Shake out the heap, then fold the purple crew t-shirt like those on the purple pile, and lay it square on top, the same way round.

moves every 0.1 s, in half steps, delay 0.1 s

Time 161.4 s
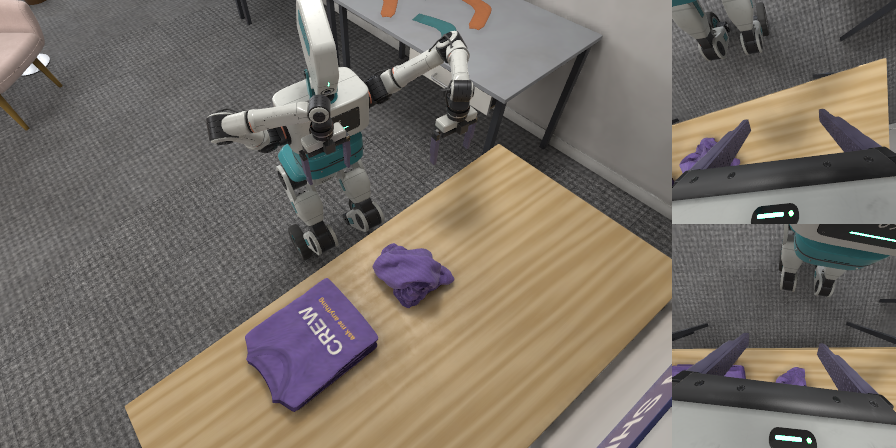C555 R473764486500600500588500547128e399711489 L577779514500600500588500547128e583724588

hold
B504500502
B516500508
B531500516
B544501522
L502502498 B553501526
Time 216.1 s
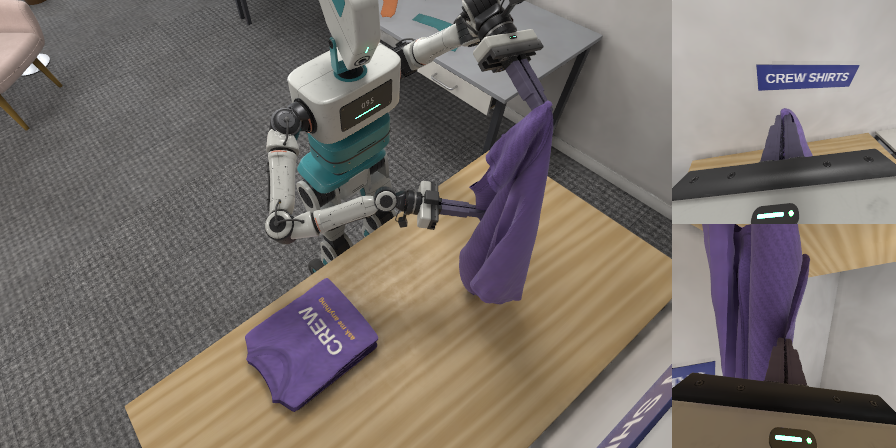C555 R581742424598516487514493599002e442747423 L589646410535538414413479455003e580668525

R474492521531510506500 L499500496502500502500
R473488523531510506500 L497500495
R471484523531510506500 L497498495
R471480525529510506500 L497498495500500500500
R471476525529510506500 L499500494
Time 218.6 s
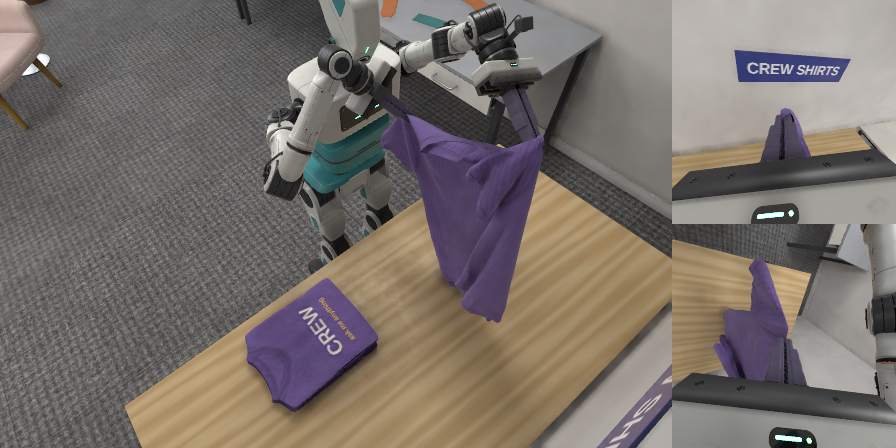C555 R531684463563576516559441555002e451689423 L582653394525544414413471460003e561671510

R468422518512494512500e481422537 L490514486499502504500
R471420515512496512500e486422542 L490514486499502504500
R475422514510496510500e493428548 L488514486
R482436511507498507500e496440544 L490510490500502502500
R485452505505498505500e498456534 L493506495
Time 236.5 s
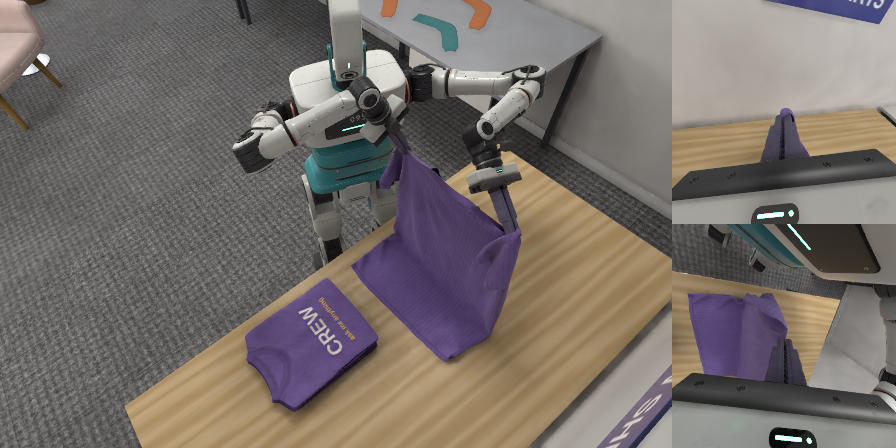C555 R533726469542590515570458558002e436683434 L590724391525547415414471459003e621703505

hold
hold
hold
hold
hold
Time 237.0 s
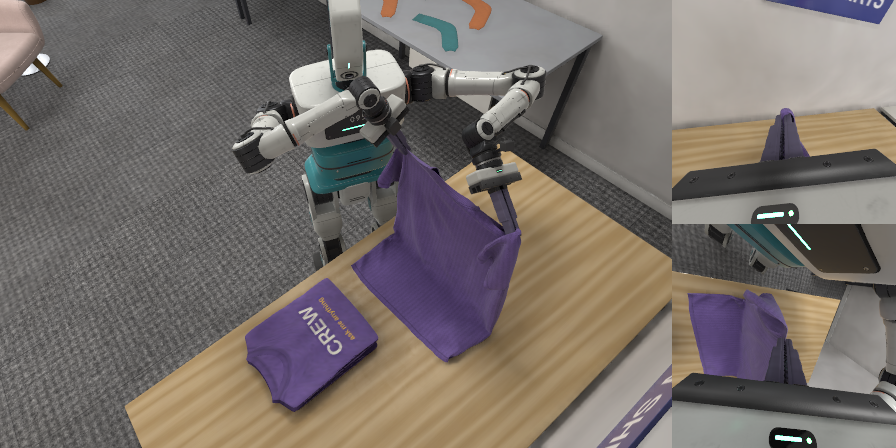C555 R533726469542590515570458558002e436683434 L590724391525547415414471459003e621703505

hold
hold
hold
hold
hold
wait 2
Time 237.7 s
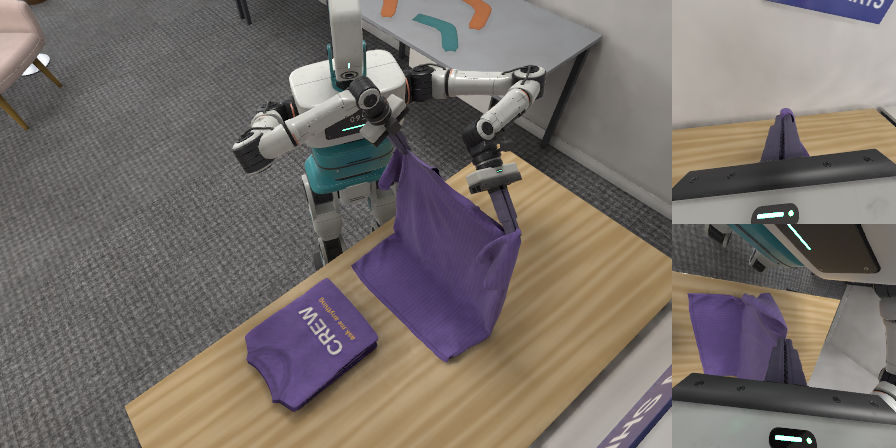C555 R533726469542590515570458558002e436683434 L590724391525547415414471459003e621703505

hold
hold
hold
hold
hold
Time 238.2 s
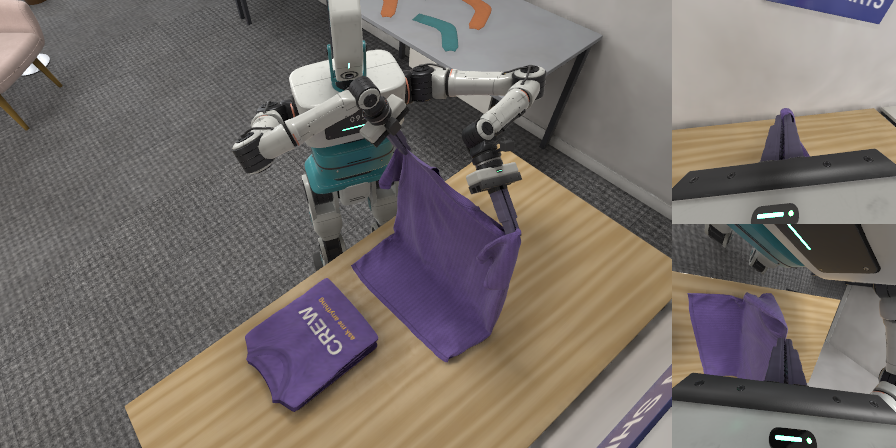C555 R533726469542590515570458558002e436683434 L590724391525547415414471459003e621703505

hold
hold
hold
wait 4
L498500498
R498500500 B500500502
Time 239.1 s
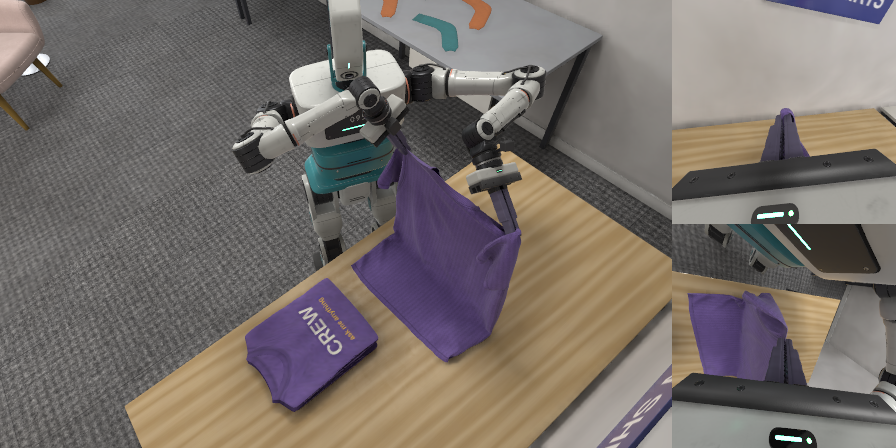C555 R533726469542590515570458558002e436683434 L590724391525547415414471459003e621703505

L498500498 B500500503
R498500500 L496500497 B500500504
R496500499500502500500 L495500495 B500500506
R494500497 L493500493498502500500 B500500507
R494498497500502500500 L491500492 B500500508
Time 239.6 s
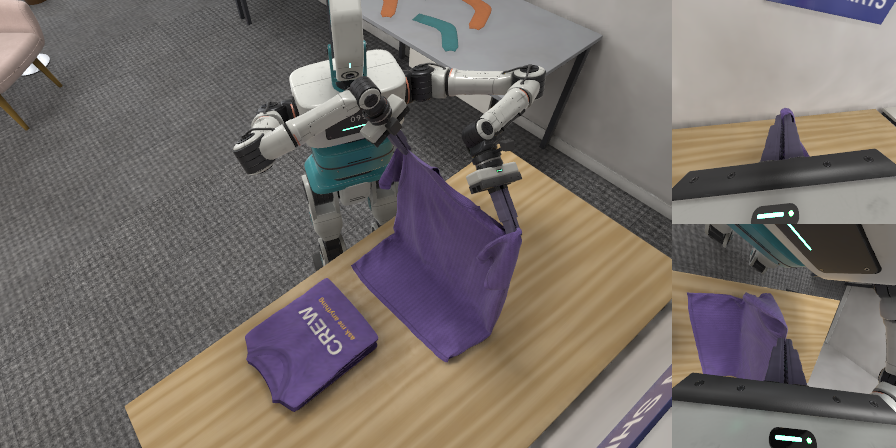C555 R533726470542590515570458558002e437684433 L591724391526547416414471458003e621703506

R494498497502504502500 L487500491500502500500 B500500510
R493500497 L484500489500504500500 B500500511
R493500495500504500500 L482500486500504500500 B500500512
R491500494 L481500484500504500500 B500500513
R489500494500504500500 L477500483500504498500 B500500515
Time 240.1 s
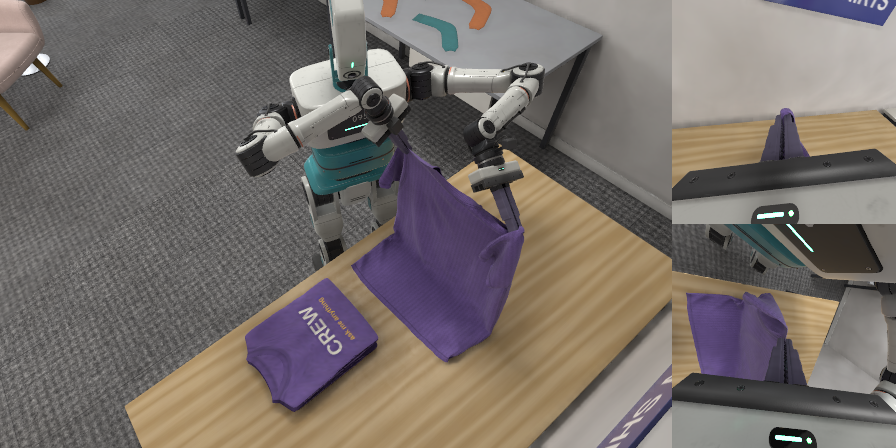C555 R534726470542590516569458559002e439684431 L593724393527547416414471457003e620702509

R487500493500506500500 L475500481500504498500 B500500516
R487500491500506500500 L475498479500506500500 B500500516
R487500491500506500500 L470498478500506500500 B500500517
R485500491500506502500 L468500478498506500500e488490479 B500500519
R486498489500506502500 L468500476498506500500e486490477 B500500520
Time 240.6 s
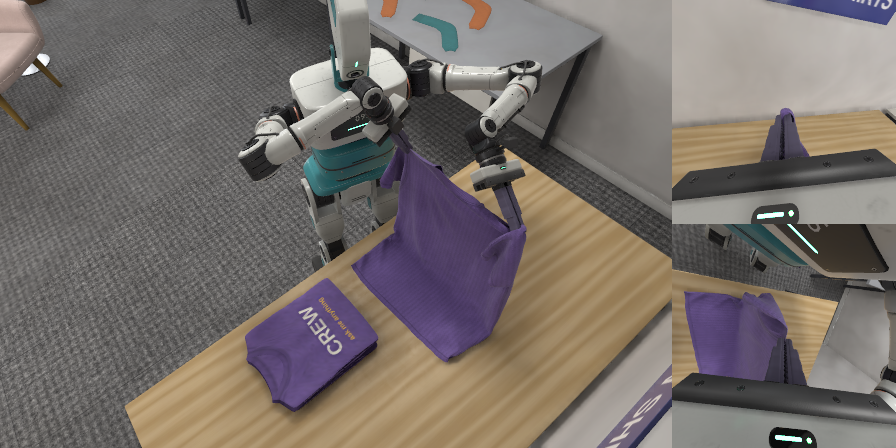C555 R534726471542589516568457559002e441684427 L594724393528547416415472456003e619701511

R484500489500508500500 L466498475500508500500 B500500520
R482500488500508500500 L462500472500508500500 B500500521
R482500488500508500500e477494504 L461500470500508500500 B500500522
R482500488500508500500 L461500470500508500500 B500500522
R482500488500508500500 L461500470498508500500 B500500522
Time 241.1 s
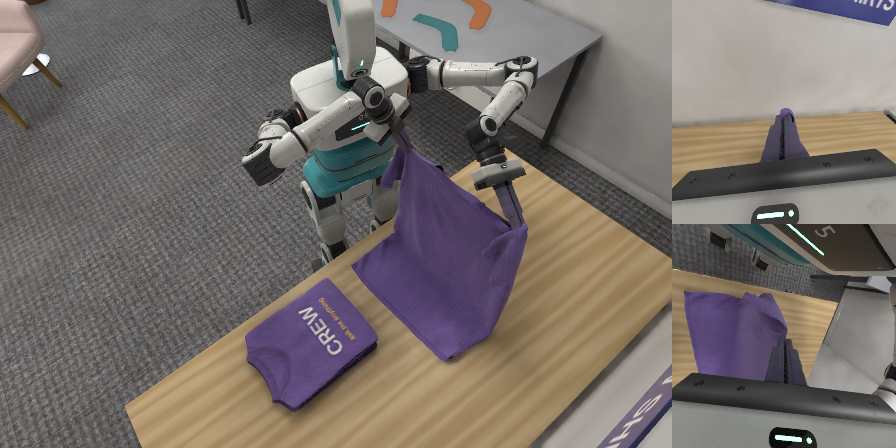C555 R535726471541590516568458560002e443683424 L595724394528547416415472455003e616700514

R482498488500508500500 L457500467498508500500 B500500523
R480498486500508502500 L457500467500508500500 B500500524
R480500486500510502500 L457498467500508500500 B500500524
R480500486500510500500 L455500467500510500500e481492470 B500500524
R478500486500510500500 L453500467500510500500 B500500525
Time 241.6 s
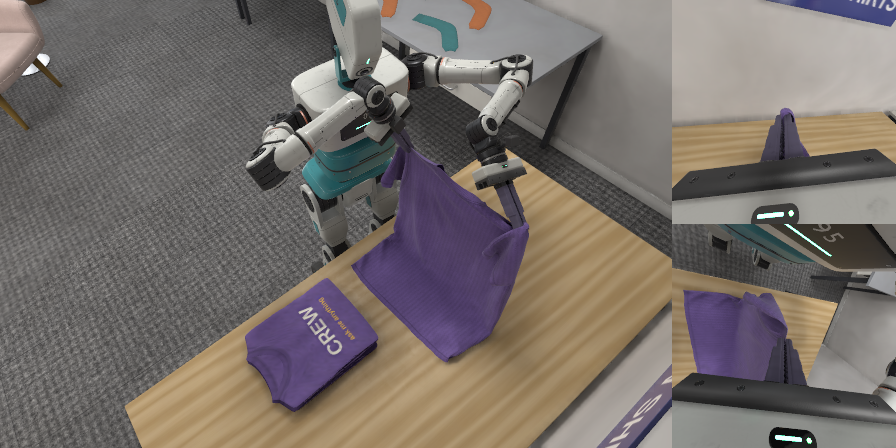C555 R535725471541590516568458560002e446684420 L596724395529547417416472455003e614701516

R478500486500510500500 L454498465498510500500 B500500525
R480500486500508500500 L454500465498510500500 B500500525
R480500486500510500500 L454500465500510500500 B500500525
R478500486500510502500 L454500465500510500500 B500500525
R478498486500510502500 L454500465498508500500e478496467 B500500524
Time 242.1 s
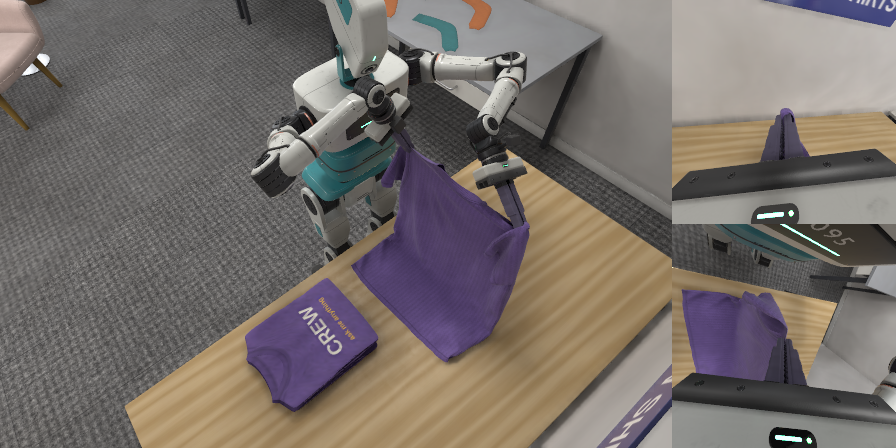C555 R535726471542589517567457560002e450684415 L596724395529547417415471455003e610700519

R478498486500510500500 L454500465498508500500 B500500524
R478500486500510500500 L452498464500510500500 B500500524
R478500486500508500500 L454500465500510500500 B500500523
R480500486502508502500 L456500465500510500500 B500500523
R480500486502510502500e473498501 L455500467500510500500 B500500523
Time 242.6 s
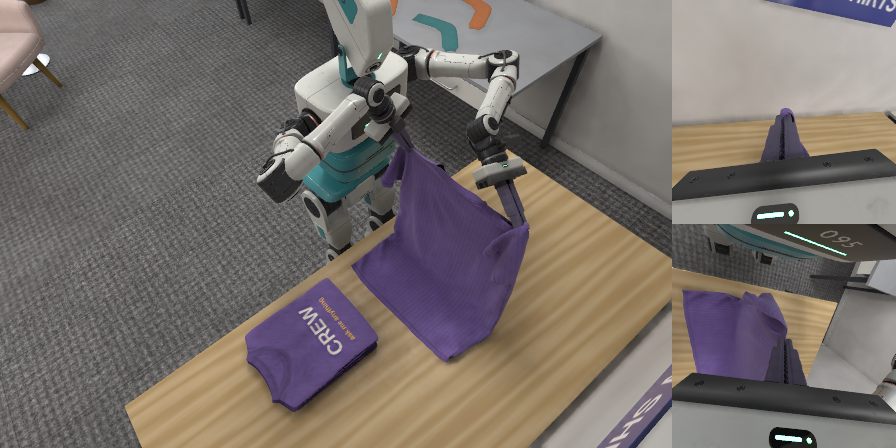C555 R535725471542589516567458560002e453685412 L596724395529547417416471455003e606700520

R480500486500510500500 L457498467498508500500 B500500522
R480500488498508500500 L457498467498508500500 B500500521
R480500486500508500500 L457500467500508498500 B500500520
R482500486500508500500 L459500470500508500500e477494471 B500500519
R482500488500508500500 L461500470500508500500 B500500519
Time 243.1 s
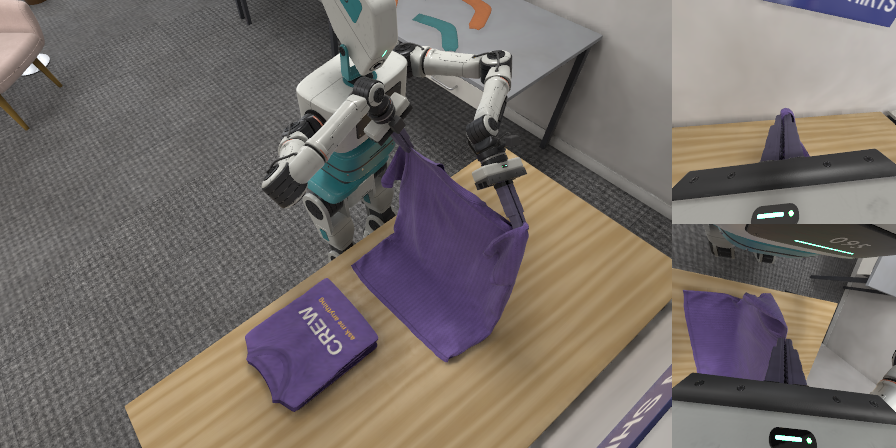C555 R535726471542589517568457560002e457686408 L595725395528547416415472455003e600700522

R484500489500508502500 L464498473498508500500 B500500518
R483500491500508502500 L466500475498508500500 B500500517
R484500489500508500500 L466500473500506500500 B500500516
R486500489500506500500 L466498475500506500500 B500500515
R485500491500506500500 L468498476500506500500 B500500513
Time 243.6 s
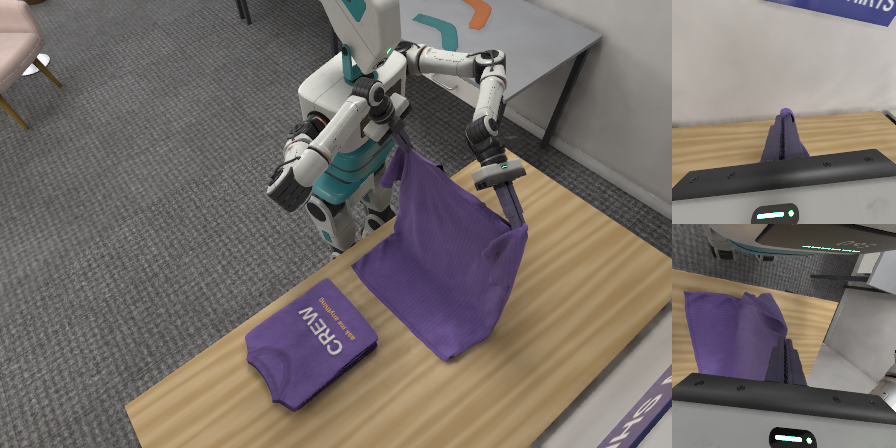C555 R534726471542589516568458559002e460687405 L594724394528547416415471456003e596700523

R487500491500506500500 L474500479500506500500 B500500512
R489498492500506500500 L475500481500506500500 B500500511
R489498494 L477500481 B500500510
R489500494500504502500 L479500484498504498500 B500500509
R491500494500504502500 L480500486 B500500508
